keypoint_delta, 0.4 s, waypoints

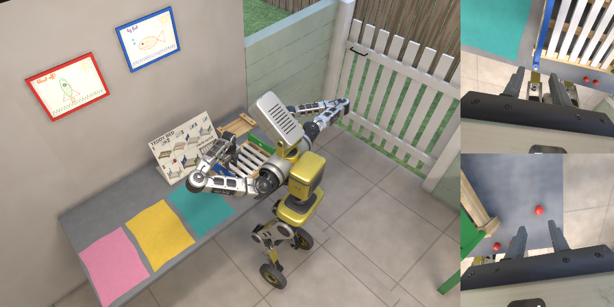R 254 1478 1416, 0 100 -1, 74 0 67, 40. L -93 1334 1096, 0 100 0, 72 0 69, 45. Base. Camera 1606, -6 75 66, 100 7 0

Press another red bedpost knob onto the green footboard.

R506557501501499500501499500 L500500500 B500500500
